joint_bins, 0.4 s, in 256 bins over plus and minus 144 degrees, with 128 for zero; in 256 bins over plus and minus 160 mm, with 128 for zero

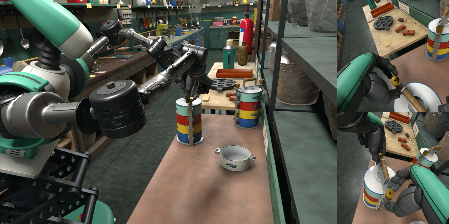R joints 121 32 -86 86 109 -60 9, 607 25 211, -23 21 -95, 65 76 1, 26, tips 15 26 124, 23 67 125, 6 67 125, -10 40 66, -21 39 60. L joints -29 144 63 109 78 -90 136, 616 152 211, 28 -15 -95, -46 -89 0, 26, tips 15 -26 125, 24 -67 126, 7 -68 125, -10 -40 66, -21 -39 59. Torso joints 66. Base. Camera 433 -803 507, 10 92 -38, 99 -13 -6

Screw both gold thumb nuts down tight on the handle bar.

128 128 128 128 128 128 128 46 128 132 128 128 122 128 128 125 128 128 128 128 128 128 128 128 128 128 128 128 129 126 43 128 123 128 128 133 128 128 132 129 128 128 128 128 128 129 128 128 128 128
